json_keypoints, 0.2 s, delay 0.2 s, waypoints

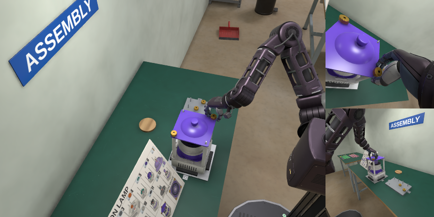R 432 -140 256, -1 0 -100, 92 -39 -1, 32, tips 13 16 105, 20 60 105, 5 61 105, -8 35 51, -18 33 46. Base. Camera 371 609 1124, 24 -62 -74, -95 -32 -3
{"arm": {"points": [433.6, -139.7, 375.7, 408.6, -129.8, 255.9, 455.9, -150.1, 255.4], "thumb": [12.6, 16.3, 104.8], "index": [20.0, 60.2, 105.5], "middle": [4.9, 60.7, 105.4], "ring": [-8.3, 34.7, 51.0], "little": [-18.1, 33.1, 46.0]}, "base": [0.0, 0.0, 0.000]}

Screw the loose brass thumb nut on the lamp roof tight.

{"arm": {"points": [433.5, -140.4, 375.6, 409.5, -152.3, 255.8, 456.1, -129.0, 255.4], "thumb": [12.7, 16.9, 104.8], "index": [20.0, 59.7, 104.9], "middle": [4.8, 61.2, 105.4], "ring": [-8.2, 33.6, 55.4], "little": [-18.2, 33.2, 47.1]}, "base": [0.2, 0.1, 0.000]}
